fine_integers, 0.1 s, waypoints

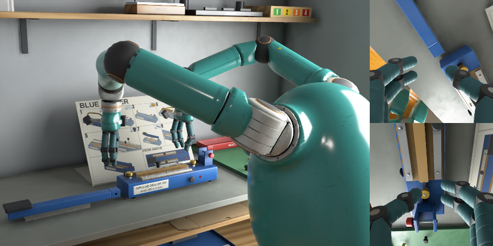R 498 -76 133, 0 0 -100, 95 -31 0, 26, tips 0 -22 145, 12 21 146, -12 21 147. L 534 216 149, 0 -1 -100, 58 -81 1, 39, tips 0 29 145, 12 -28 147, -12 -28 147. Base. Camera -426 1056 578, 61 -75 -24, -77 -64 2
49792,-7607,13318,25455,18405,-96,2590,0,-2180,14531,1152,2134,14605,-1151,2106,14692,53404,21610,14895,29830,9631,10,3929,0,2857,14542,1152,-2779,14659,-1151,-2785,14655,0,0,0

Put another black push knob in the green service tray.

51466,-3412,11725,25461,18415,-85,2651,0,-2210,14509,1151,2049,14612,-1152,2117,14637,53364,21701,14818,29796,9685,-64,3950,0,2887,14548,1151,-2832,14691,-1152,-2838,14688,-72,45,0
